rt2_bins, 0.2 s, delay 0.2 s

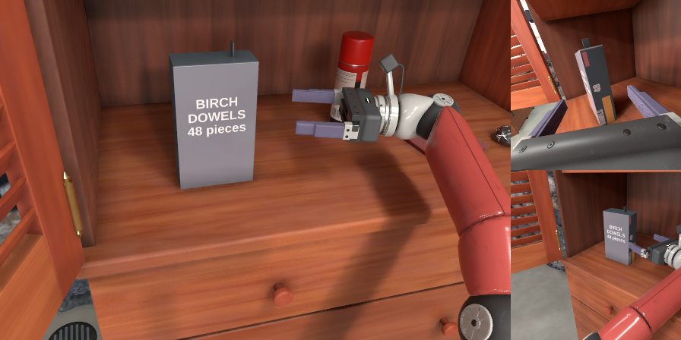R 673 -54 135, 35 94 0, 94 -35 0, 110. Camera 79 243 454, 78 -29 -56, -32 -95 4

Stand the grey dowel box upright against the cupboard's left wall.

0 133 150 123 128 128 134 0
